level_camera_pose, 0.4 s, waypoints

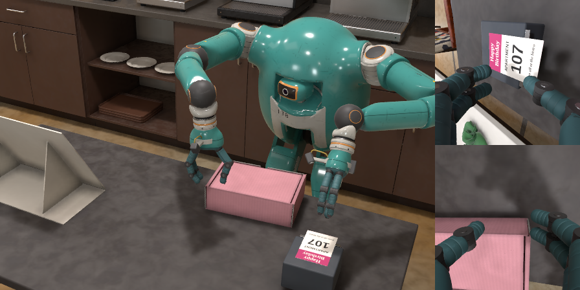R -9 772 1231, 10 99 -9, -94 12 32, 52, tips 0 -35 146, 12 34 147, -12 34 147. L 274 762 1070, -25 77 -59, 30 64 71, 36, tips 0 27 145, 12 -26 147, -12 -26 147. Base. Camera 910, 1 48 88, 100 -1 0
R498693558510599491406512532052t500500500i500500500m500500500 L569690518475577441530564571036t500500500i500500500m500500500 B500500500

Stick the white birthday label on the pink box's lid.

R498693558510599491406512532053t500499500 L568705518474576440530565570036
